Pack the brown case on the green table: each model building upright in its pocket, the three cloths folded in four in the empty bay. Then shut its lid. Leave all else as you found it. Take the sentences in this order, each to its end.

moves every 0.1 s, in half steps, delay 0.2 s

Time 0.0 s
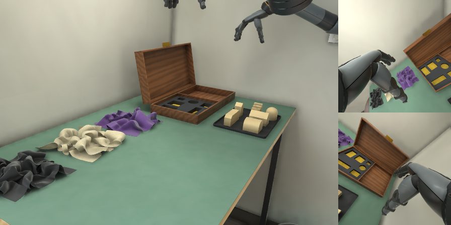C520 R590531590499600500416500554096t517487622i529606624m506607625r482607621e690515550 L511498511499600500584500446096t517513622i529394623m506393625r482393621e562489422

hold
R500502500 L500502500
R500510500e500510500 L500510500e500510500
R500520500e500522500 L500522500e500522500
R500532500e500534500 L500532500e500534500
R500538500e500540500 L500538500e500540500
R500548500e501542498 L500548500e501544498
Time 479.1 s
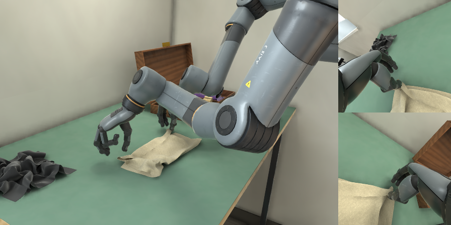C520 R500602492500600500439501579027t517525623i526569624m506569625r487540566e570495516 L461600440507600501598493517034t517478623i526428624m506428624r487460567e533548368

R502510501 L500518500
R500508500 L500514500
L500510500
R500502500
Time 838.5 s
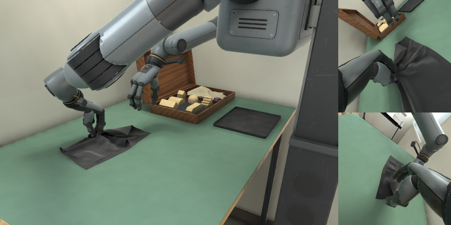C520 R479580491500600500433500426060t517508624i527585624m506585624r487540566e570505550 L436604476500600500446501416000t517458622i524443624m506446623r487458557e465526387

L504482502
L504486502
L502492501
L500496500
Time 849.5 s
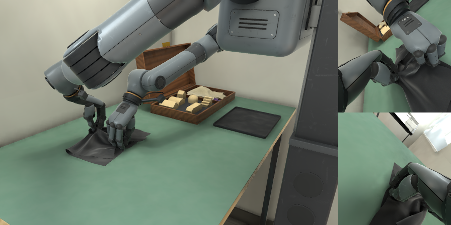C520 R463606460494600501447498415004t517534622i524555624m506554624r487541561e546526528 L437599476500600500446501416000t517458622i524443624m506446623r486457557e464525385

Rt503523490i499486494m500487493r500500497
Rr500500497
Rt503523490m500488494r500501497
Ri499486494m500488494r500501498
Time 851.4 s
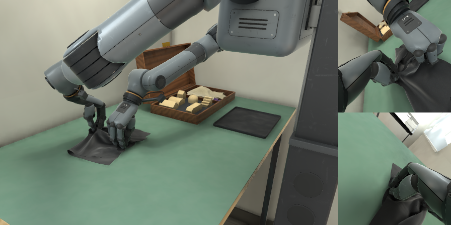C520 R463606460494600501447498415000t517536623i524552625m506549624r486543557e546525528 L437599476500600500446501416000t517458622i524443624m506446623r486457557e464525385

R497484501
R498480499499500497500
R499480497498500495500i499486495m500487493
R498478499
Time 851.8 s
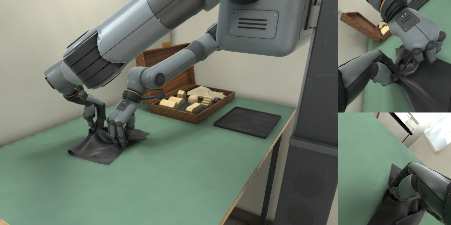C520 R463604460496600501447498415000t517538622i524549624m506548624r486543557e545524529 L436599476501600500446501416000t517458622i524443624m506446623r486457557e464525385

R498480499499500497500
R498484499t503527488i499486494m500486492
R499488497499500497500
hold
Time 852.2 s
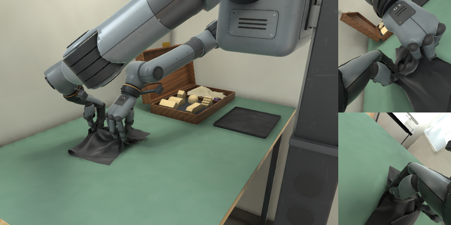C520 R463599460499600500447499415000t517538623i524548624m506547624r486543557e544522530 L436599476501600500446501416000t517458622i524443624m506446623r486457557e464525385

R500498500
hold
hold
hold
R500494500 L500494500
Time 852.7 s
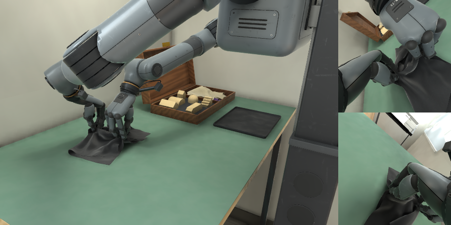C520 R463598460500600499447500415000t517537623i523547624m506547624r486543557e544522531 L436599476501600500446501416000t517458622i524443624m506446623r486457557e464525385

R500486500 L500486500
R500478500 L500478500
R500470500 L500472500
R500464500 L500464500
R500460500 L500460500
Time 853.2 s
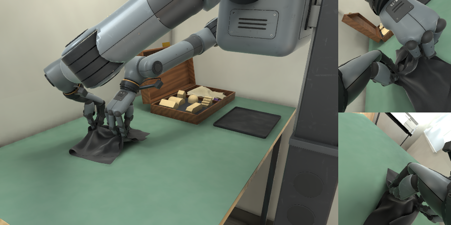C520 R463595460500600500447499415000t517537623i523547624m506547624r486543557e544521532 L436596476500600500446501416000t517458622i524443624m506446623r486457557e463524384

R501460498 L500458500
R501458498 L498458499
R500458500 L500458500
R500460500498502499500 L501458498
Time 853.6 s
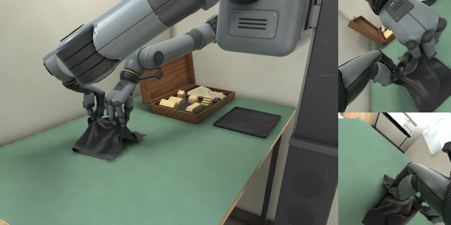C520 R463587460500600500447500415000t517537623i523547624m506547624r486543557e544518534 L436588476500600500446501416000t517458622i524443624m506446623r486457557e462522381

R500460500 L500458500
R498458499 L500458500
R498458499 L500458500
R501458498 L500460500
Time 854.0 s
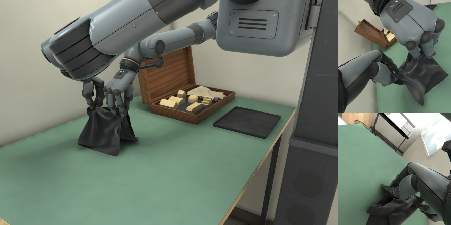C520 R463578460500600499446499416000t517537623i523547624m506547624r486543557e544515537 L436579476500600501446501416000t517458622i524443624m506446623r486457557e460519379

R500458500 L500460500
R500458500 L500460500
R500462500 L500462500
R500468500 L500468500
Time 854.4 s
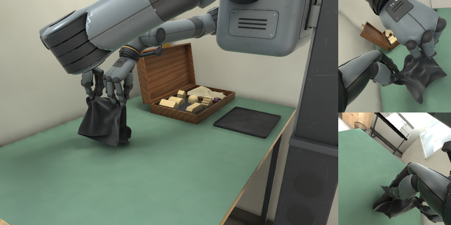C520 R463569460500600499446499416000t517537623i523547624m506547624r486543557e544511538 L436570476500600501446501416000t517458622i524443624m506446623r486457557e458516378

R500476500 L500476500
R500484500 L500484500
R500492500 L500492500
hold
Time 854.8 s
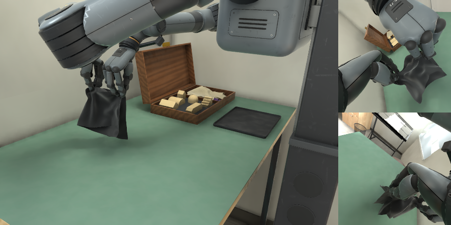C520 R463562460500600499446499416000t517537623i523547624m506547624r486543557e543508540 L436563476501600501446501416000t517458622i524443624m506446623r486457557e457514377

hold
hold
hold
hold
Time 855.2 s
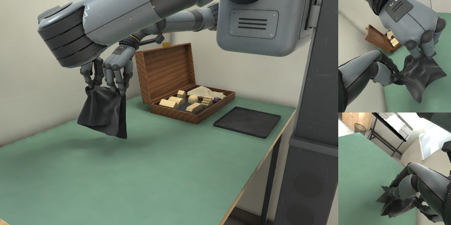C520 R463561460500600499446499416000t517537623i523547624m506547624r486543557e543508540 L436562476501600501446501416000t517458622i524443624m506446623r486457557e457513377

hold
hold
hold
hold
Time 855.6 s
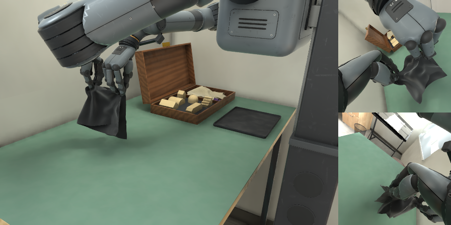C520 R463561460500600499446499416000t517537623i523547624m506547624r486543557e543508540 L436562476501600501446501416000t517458622i524443624m506446623r486457557e457513377

hold
hold
hold
hold
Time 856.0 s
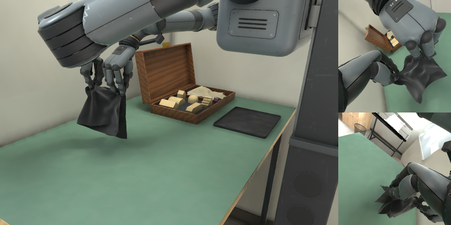C520 R463561460500600499446499416000t517537623i523547624m506547624r486543557e543508540 L436562476501600501446501416000t517458622i524443624m506446623r486457557e457513377

hold
hold
hold
hold
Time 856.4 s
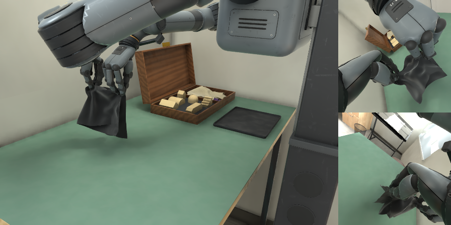C520 R463561460500600499446499416000t517537623i523547624m506547624r486543557e543508540 L436562476501600501446501416000t517458622i524443624m506446623r486457557e457513377

hold
hold
hold
hold
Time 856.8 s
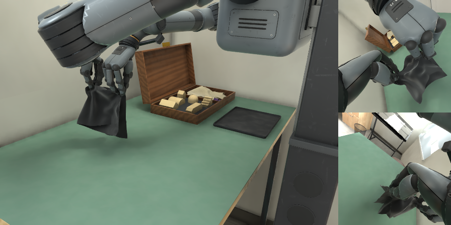C520 R463561460500600499446499416000t517537623i523547624m506547624r486543557e543508540 L436562476501600501446501416000t517458622i524443624m506446623r486457557e457513377

R503500504 L503498504
R507500508 L507500508
R511500510 L510500511
R514500513 L514500513
R516500518 L517500517e496496509
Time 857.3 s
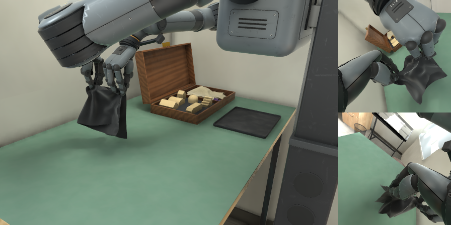C520 R463561461500600499446499416000t517537623i523547624m506547624r486543557e544508540 L437562477501600501446501416000t517458622i524443624m506446623r486457557e457514377

R517502519 L518502522
R520502523e523488517 L519502525
R523502526 L523504526
R526504530 L526502530
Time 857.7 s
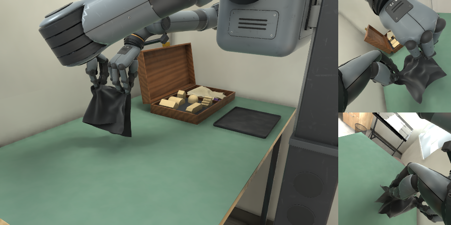C520 R467561465500600499446499416000t517537623i523547624m506547624r486543557e548507543 L440562481501600501446501416000t517458622i524443624m506446623r486457557e457513380

R529504532 L529502532
R532502535 L530502534
R531502537 L531502537
R531504537 L531502537
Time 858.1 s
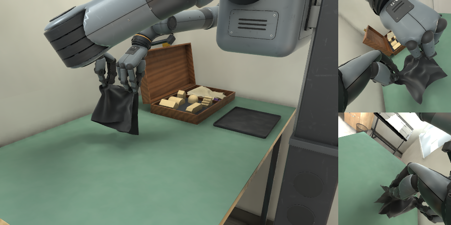C520 R472562471500600499446499416000t517537623i523547624m506547624r486543557e555505547 L446563487501600500446501416000t517458622i524443624m506446623r486457557e457515384

R531504537 L532504535
R532504535 L532504535
R531506532 L529504533
R524512524 L524510524
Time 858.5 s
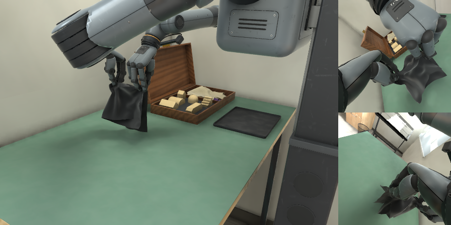C520 R479563479500600499446499416000t517537623i523547624m506547624r486543557e564502550 L453564495501600500446501416000t517458622i524443624m506446623r486457557e458517390

R516520512 L517520510
R509530495 L509530495
R501538483 L499536484
R495540478 L495540478
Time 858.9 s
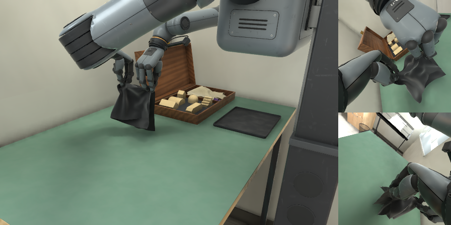C520 R484565484500600499446499416000t517537623i523547624m506547624r486543557e571500552 L458566500501600500446501416000t517458622i524443624m506446623r486457557e459518394

R492538474 L492538474
R489532471 L488532470
R482524467 L485524466
R478518461 L479516464
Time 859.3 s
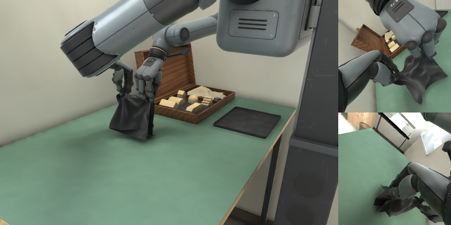C520 R484574480500600499446499416000t517537623i523547624m506547624r486543557e568506550 L457574496501600501446501416000t517458622i524443624m506446623r486457557e461521391

R477512460 L476512462
R475510459 L475510459
R475510459 L475510459
R475510459 L475510459
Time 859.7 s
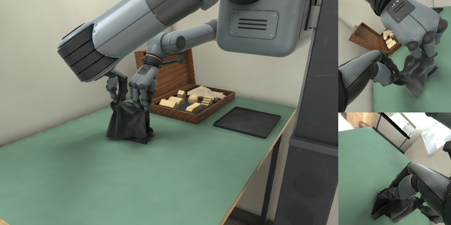C520 R479578472500600499446499416000t517537623i523547624m506547624r486543557e562512546 L453579488501600501446501416000t517458622i524443624m506446623r486457557e461522385

R475510459 L475510459
R476512462 L475514459
R476516462 L476516462
R476518462 L476518462e499492478
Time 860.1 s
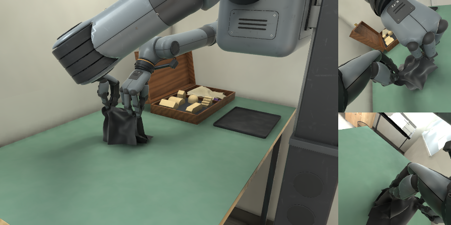C520 R474580463500600499446499416000t517537623i523547624m506547624r486543557e554517540 L447581479501600501446501416000t517458622i524443624m506446623r486457557e462521378

R478520463 L476520462
R477522465 L478522463
R477522465e470510470 L477522465
R478522463 L478522463
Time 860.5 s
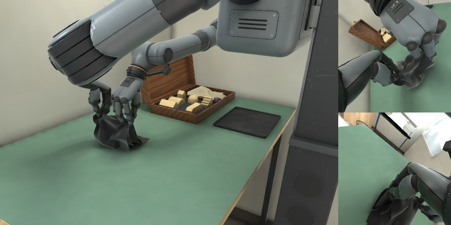C520 R469584455500600499446499416000t517537623i523547624m506547624r486543557e548521534 L442585471501600501446501416000t517458622i524443624m506446623r486457557e462520373

R477522465 L478524463
R478524467 L480524466
R481524469 L481524471
R484524473 L481522474
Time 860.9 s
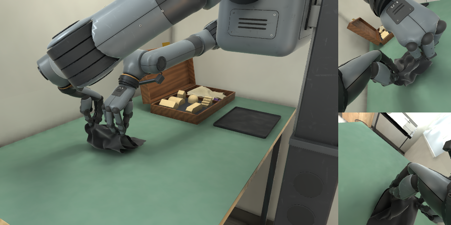C520 R463589447500600499446499416000t517537623i523547624m506547624r486543557e541524527 L437590463500600501446501416000t517458622i524443624m506446623r486457557e463520370

R485522475 L483520474
R486518478 L486518478
R489516481502498501500 L489518481
R490514484 L490514484
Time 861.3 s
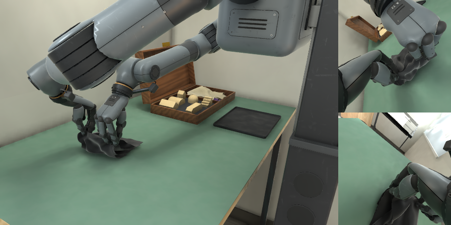C520 R459594441500600499446499416000t517537623i523547624m506547624r486543557e537526520 L433595457501600501446501416000t517458622i524443624m506446623r486457557e464521368

R491510487 L492512485
R494508490 L494510489
R497506492 L495506491
R498504495499502502500 L497502496
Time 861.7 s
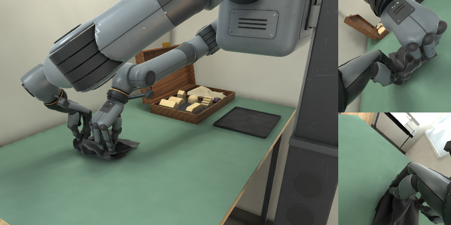C520 R457597437500600500447500415000t517537623i523547624m506547624r486543557e534527515 L431598453500600500446501416000t517458622i524443624m506446623r486457557e464521368

hold
hold
hold
hold
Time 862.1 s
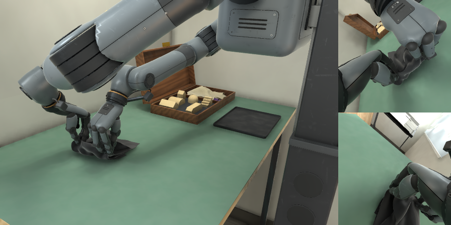C520 R456598436500600499446499416000t517537623i523547624m506547624r486543557e534528514 L430599452500600500446501416000t517458622i524443624m506446623r486457557e465521368

R498500495 L498500495
R494500489 L494500489
R491500482 L491500481
R491500478 L491500478
R491498476 L491500478
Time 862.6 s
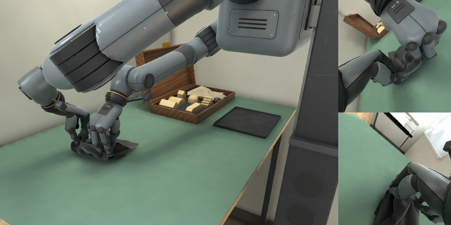C520 R456598435500600499446499416000t517537623i523547624m506547624r486543557e534528513 L430599451500600500446500416000t517458622i524443624m506446623r486457557e465521367

R490498480 L491500478
R491498481 L491500481
R493500486 L493500486
R497500492 L497500492
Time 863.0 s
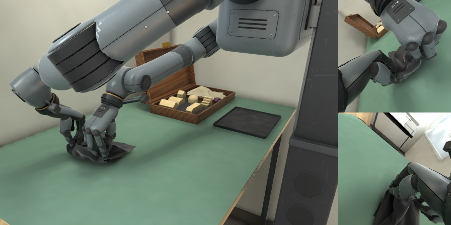C520 R454598430500600499446499416000t517537623i523547624m506547624r486543557e531528509 L427599446500600500446501416000t517458622i524443624m506446623r486457557e465520365

hold
hold
hold
hold
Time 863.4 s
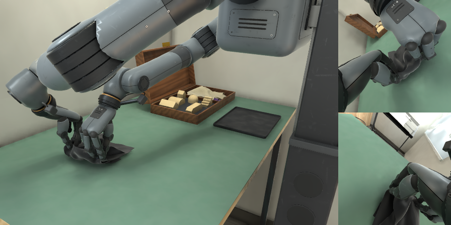C520 R453598428500600499446499416000t517537623i523547624m506547624r486543557e530528507 L426599444500600500446500416000t517458622i524443624m506446623r486457557e465520364

R502492501 L501492503
R504484502 L501482503
R505472504 L502470505
R506462505 L504464506
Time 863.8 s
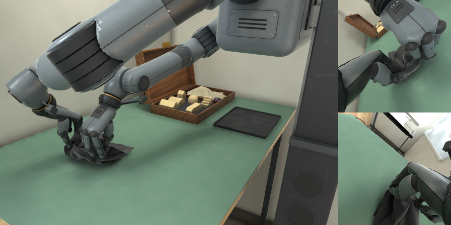C520 R453598428500600499446499416000t517537623i523547624m506547624r486543557e530528507 L427599444500600500446500416000t517458622i524443624m506446623r486457557e465520364

R506456505 L503458508
R506452505 L502452510e493478488
R506450505 L502450510e490476489
R506450505 L503450508
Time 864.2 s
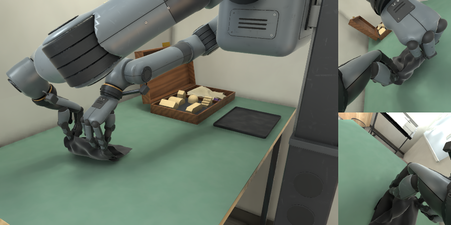C520 R454590429499600499446499416000t517537623i523547624m506547624r486543557e531526511 L427591445500600500446500416000t517458622i524443624m506446623r486457557e464517362

R505450503 L502450505
R504452500 L500452504
R503450499 L497452501
R499450497 L498450499
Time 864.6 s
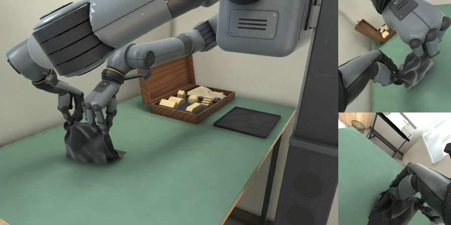C520 R455579430499600499446499416000t517537623i523547624m506547624r486543557e531524516 L428580447500600500446500416000t517458622i524443624m506446623r486457557e463513359

R501450494 L496450498
R501450494 L496450498
R500454496e488476507 L496454498
R500460496 L496460498
